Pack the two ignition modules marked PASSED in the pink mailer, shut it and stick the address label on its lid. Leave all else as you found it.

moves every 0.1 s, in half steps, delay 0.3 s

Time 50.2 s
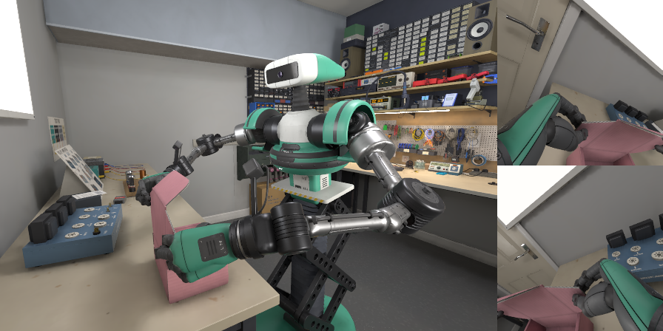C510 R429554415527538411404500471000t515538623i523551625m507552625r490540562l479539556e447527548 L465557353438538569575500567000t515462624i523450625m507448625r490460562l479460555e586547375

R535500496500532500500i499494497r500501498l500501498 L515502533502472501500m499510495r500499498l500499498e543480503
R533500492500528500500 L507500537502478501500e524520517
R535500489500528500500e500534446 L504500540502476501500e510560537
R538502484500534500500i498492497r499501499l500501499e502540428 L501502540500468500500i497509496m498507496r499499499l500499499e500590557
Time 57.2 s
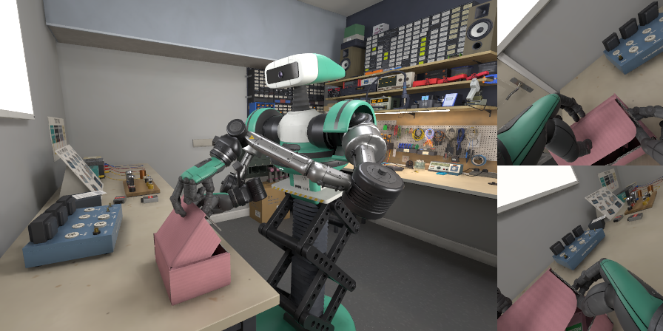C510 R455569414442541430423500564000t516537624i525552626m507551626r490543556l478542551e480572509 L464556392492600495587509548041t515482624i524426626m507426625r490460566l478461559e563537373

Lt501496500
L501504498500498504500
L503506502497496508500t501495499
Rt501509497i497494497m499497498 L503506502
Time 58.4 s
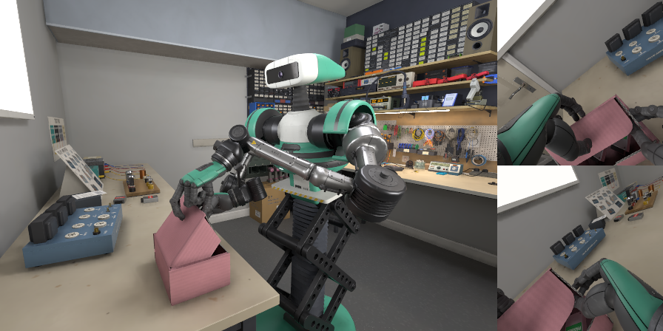C510 R455568414442541429423500563004t515535624i525555626m507553626r490543556l478542551e480572509 L464557392488599493586514550040t515480624i524425626m507425625r490460566l478461559e565539373

Rt500496500i499499500r500499504l501500503
R512498507t500490500i499504500m500506500l500500503
R533494523t501490500r500500502l500500502e525516513 Li500502499
R537490546t501493500i500504500r500500502e545528537 L504508500496498507500
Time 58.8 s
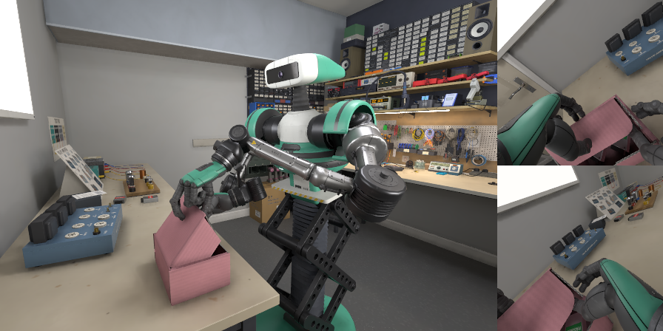C510 R455569414442541429423500563017t515530624i524563625m507562625r490541560l478540554e480572509 L464557392488599493586514550040t515480624i523425626m506425625r490460566l478461559e565539373

R516486573t500501500r500500502e554534569 L515520507487498520500t502498500m501501499
R485482592t500505500r500500502l500500501e553528594 L520530513481500531500
R466480601t500505500e551520607 L524536515479500534500
R445478593505498503500e528504600 L520536513481500535500m500501500
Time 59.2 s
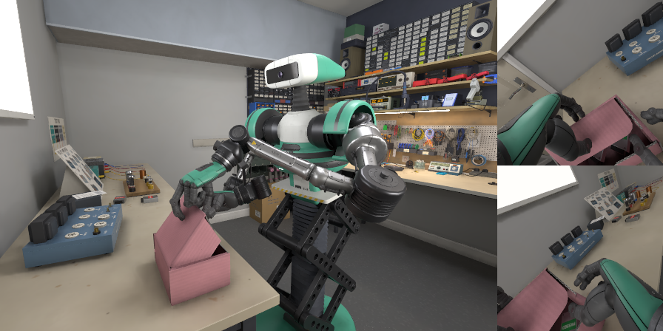C510 R460568418442541429422500563031t515521624i524567625m507567625r490541563l478540558e485575513 L464558392487599492585515550040t515480624i523426625m506426625r490460566l478461559e566539373

R422478576511494509500l501499501 L519540512481500535500i500501500
R403476555516492512500 L514532508t501505500i501494500m500494500
R393476540519490514500 L507516504503500495500t500508500i501491500m500491500
R390476533522488514500e435454556 L502504501516500474500t500509500i500491500m500491500
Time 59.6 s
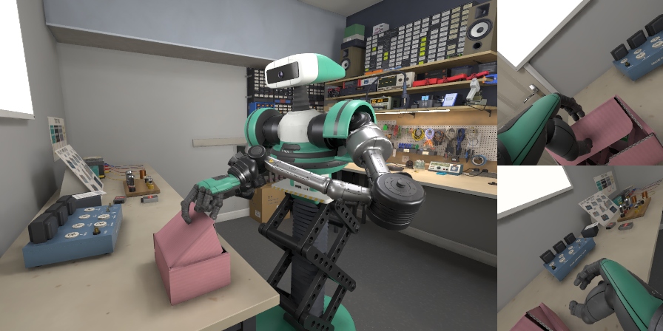C510 R454564438443542429422499562027t515525624i524567625m507568625r490541565l478540559e494578532 L468563394466592479579540546040t516480624i523426625m507426625r490460566l478461559e578544374

R388476532522486514500e434446558 L503502502521500466500t500506500
R390476533521488515500e439440556 L509506505519500465500t500502500i500500501m499500500
R390476533521488515500 L512514507518500467500t499499500
R390474533521488515500 L510520506518500471500m500504500
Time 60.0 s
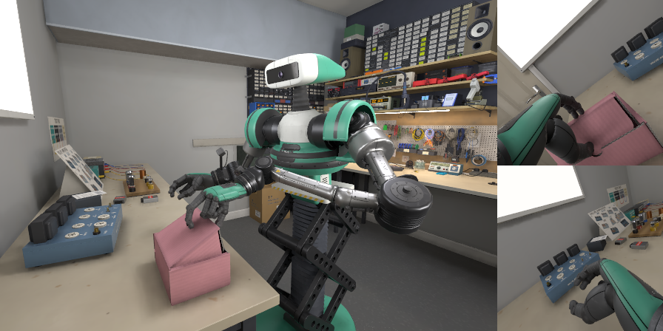C510 R434559447444545431418484555026t515526624i524567625m507568625r490541565l479539560e483571546 L470567395464591479579541546056t516488624i524417625m507417625r490460566l478461559e580546374

R390476533522486514500 L510526506516500474500i500503500m500505500
R390476533524486515500e460434541 L507526504513500480500i499502500m500505501
R390476533523486516500e463434533 L503522502508500486500
R392476534521488515500e468438525 L500516500504500493500i500501500m500504500
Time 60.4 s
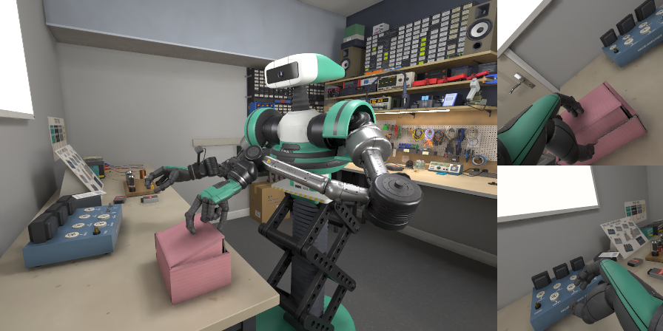C510 R412554454445550433416468544026t515526624i524567625m507568625r490541566l479539560e472559557 L473569397486599491585517550059t515489624i524417626m506415625r490460566l478461559e575544374

R392476534522488514500e473446516
R390478533522488514500e473452509 L501492498501500498500i500499500
R390480533521486515500e476460501 L502470497
R391484539523486516500e478464498 L499458476500508500500t500495500i500506500m500506500
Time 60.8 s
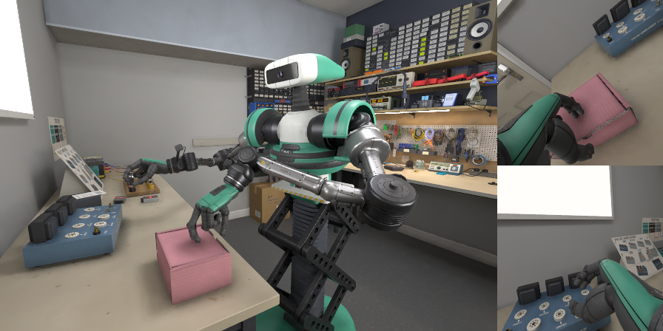C510 R390549460446555436417453529026t515526624i524567625m507568625r490541566l479539560e465546564 L474574398496600497586505550056t515489624i523418626m506418625r490460566l478461559e573544374

R395490548524486517500e482466498 L500462443500520500500t500489500i500511500m500510500
R408506561526486516500 L503480415500528500500t500488500i500512500m500512500
R421524574526484516500 L503486403500532500500t500489500i500512500m500507500
R440540585526484516500 L503492403499532502500t500492500i500507500m500505500
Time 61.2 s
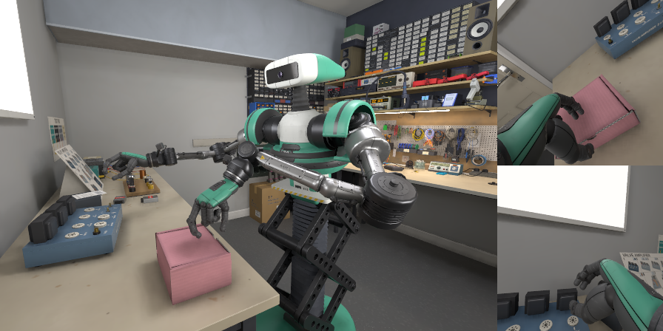C510 R368544467446559439420441513026t515526624i524567625m507568625r490541566l479539560e460538565 L474569396496600498587504549053t515488624i523419626m506421625r490460566l478461559e572542373

R455552592524486517500 L502492405499532502500t500497500m500503500
R467558595523486516500 L501494426501526503500t500501500i500502500m500501500
R472562595522486514500 L501496461t500496499i500503499m500503499
R473560596522488514500 L500500488500504500500t500498500i500500499m500501500
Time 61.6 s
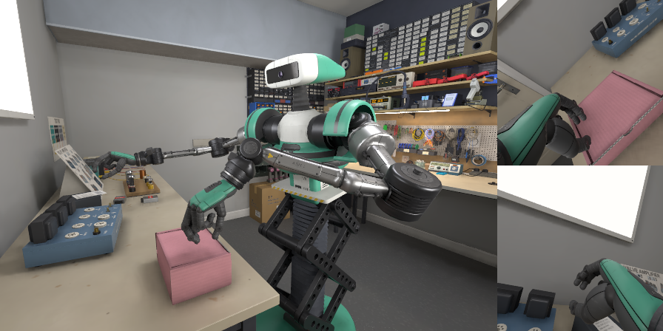C510 R352548481446563444427432494026t515526624i524567625m507568625r490541566l479539560e459532566 L474566378497600498596504529026t515474624i524434626m506433625r490460566l478461559e581536370

R473560596521488515500 Lt500497499i500501499m500501499
R474562595521486515500 Lt500500501i500498500m500499500
R474560595521486515500
R481546573517490511500 Lm500500501
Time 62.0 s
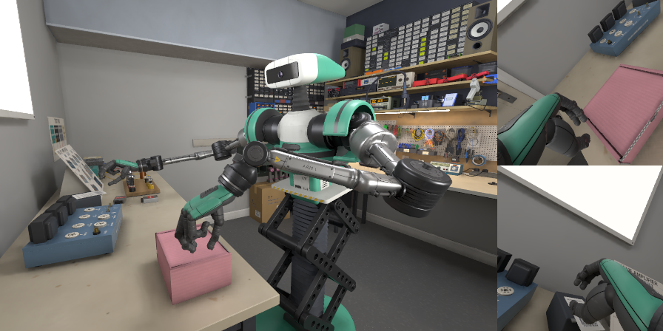C510 R346559501444565450437427476026t515526624i524567625m507568625r490541566l479539560e463537568 L474566368496600499598505518020t515471624i523437625m506436625r490460566l478461559e583534369

R490524539509496505500
Lt500500499
L502498501
hold
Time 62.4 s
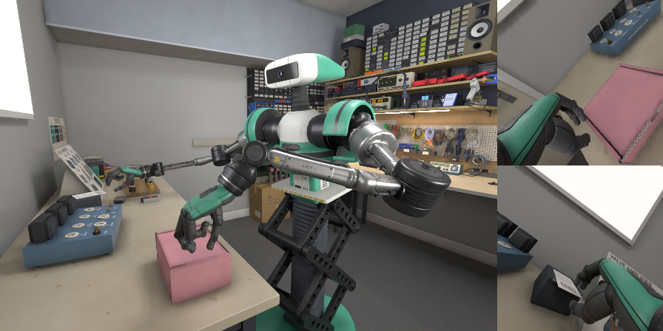C510 R341571519441566454447425460026t515526624i524567625m507568625r490541566l479539560e461542562 L474566368496600499598504518022t515471625i523435625m506435625r490460566l478461559e583534369

R499500497
R490504486 L500500500
R478508475
R473508467
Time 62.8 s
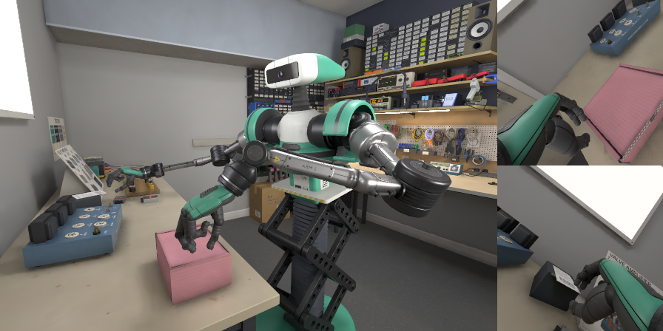C510 R340572521441567454447425459026t515526624i524567625m507568625r490541566l479539560e461543561 L474566369496600499598504518021t515471624i523435625m506435626r490460566l478461559e583534369

R473506467
R479504473
R483500478
R491498488
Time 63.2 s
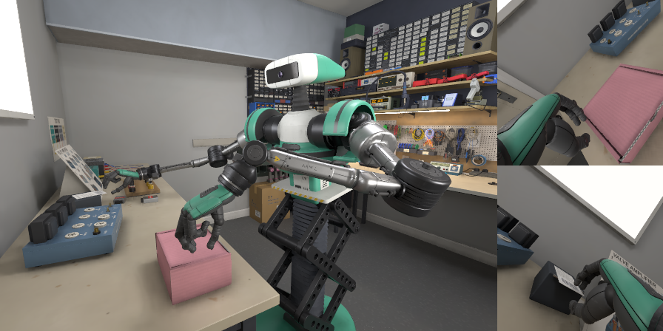C510 R336574516441567454447425459026t515526624i524567625m507568625r490541566l479539560e456543553 L474566368496600499598504518021t515471624i523435625m506435626r490460566l478461559e583534369

R496498495
hold
Rt500502500i500497500m500497500
Rt500504500i500495500m500495500
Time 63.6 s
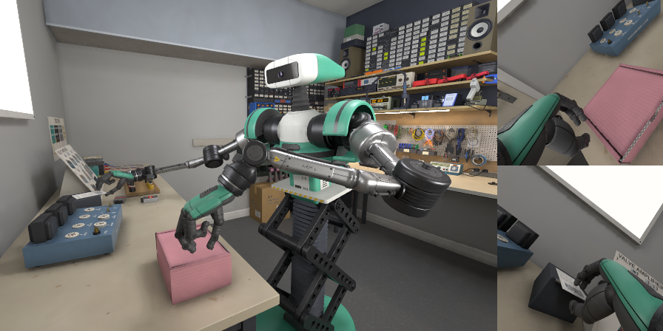C510 R333574512441567454447425459026t515526624i524567625m507568625r490541566l479539560e453542548 L474566368496600499598504518021t515471624i523435625m506435626r490460566l478461559e583534369

Ri500495500
Rt499504500i500495500m500495500
Rt499504500i500495500m500495500
Ri500494500m500495500
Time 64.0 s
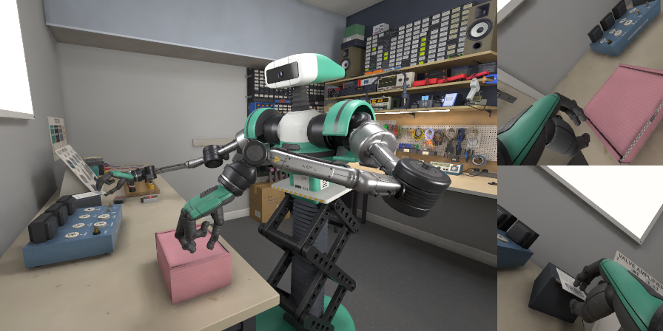C510 R333574512441567454447425459020t516528624i524563625m507564625r490541566l479539560e453542548 L474566368496600499598504518021t515471624i523435625m506435626r490460566l478461559e583534369

Rt500504500i500494500m500495500
Rt500504500i500494500m500495500
Rt500504500i500494500m500495500
Rt500505500i499499499m500495500
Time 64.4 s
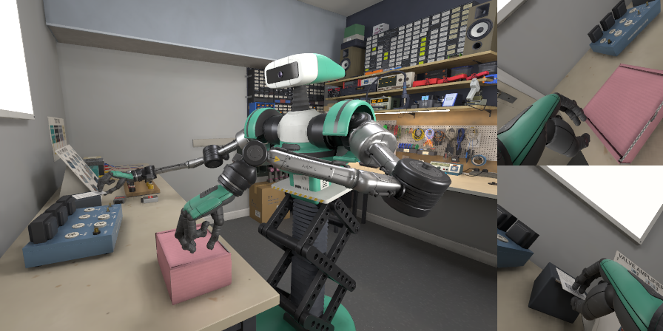C510 R333574512441567454447425459010t515533624i524557626m507558625r490541566l479539560e453542548 L474566368496600499598504518021t515471624i523435625m506435626r490460566l478461559e583534369

Rt500502499i499497499m499498499
Rt501507498i499495498m499497498l500500499
R500498500t501508497m499496497r500500497l500500498
R500484500l500500497
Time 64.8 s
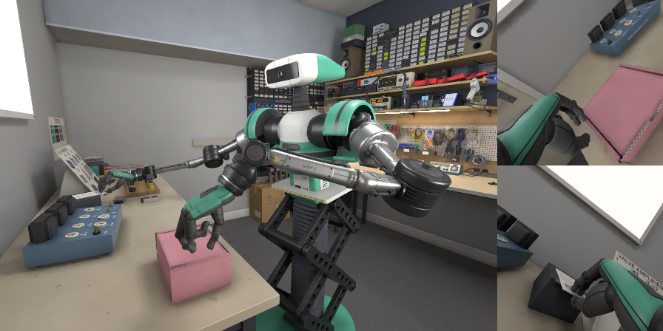C510 R333574512441566454447425459005t515534625i524553626m507554626r490541566l479539560e453542548 L474566369496600499598504518021t515471624i523435625m506435626r490460566l478461559e583534369

R501466503t501508498r500500497
R502456504i498495498r500500497l501501498
R505448508t500506498i498494498m500497499l501501498
R510430514t500506498m500497499r500500497l501501498
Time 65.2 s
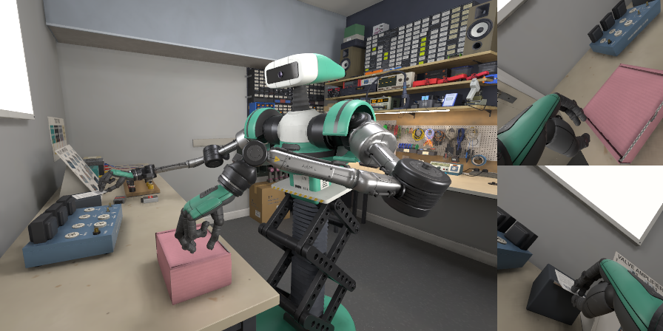C510 R333572512441566454447425460000t515537624i524551626m506553624r490541563l479539557e454541549 L474566368496600499598504518021t515471624i523435625m506435626r490460566l478461559e583534369

R515412518t500508498i499495498m500496499l500500498
R518402520r500501497l500500498
R517408518i499495498l500500498
R512440512t501509497i498494498m500495498l500501498
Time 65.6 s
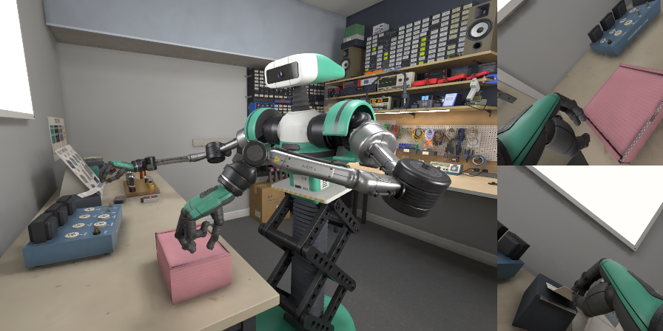C510 R334560514441567455447425459000t515539623i523549625m506552624r490541560l479540554e455538557 L474566368496600499598504518021t515471624i523435625m506435626r490460566l478461559e583534369

R505476503500498500500r499501498
hold
hold
hold
